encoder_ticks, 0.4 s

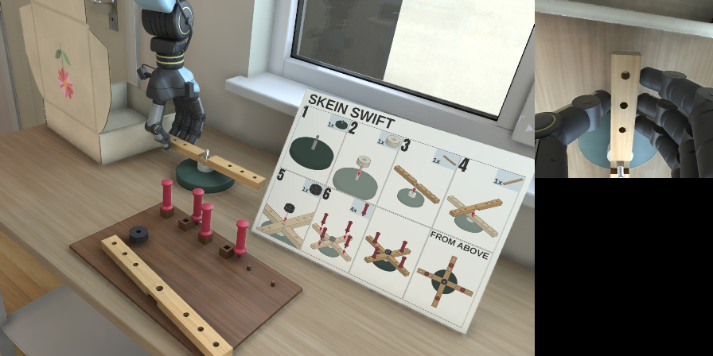R joints -25 48 4 96 -9 34 16, 696 331 65, 5 -1 -100, 94 34 4, 25, tips 0 -25 176, 30 23 178, 0 23 178, -30 23 179. Torso joints 505. Camera 295 -597 560, 52 69 -50, 83 -54 11
1764,2593,2098,3140,1944,2438,2225,25,0,-25,176,30,23,178,0,23,178,-30,23,179,505

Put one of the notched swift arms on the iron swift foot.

1763,2587,2098,3141,1944,2443,2225,32,0,-30,176,30,29,178,0,29,178,-30,29,179,505
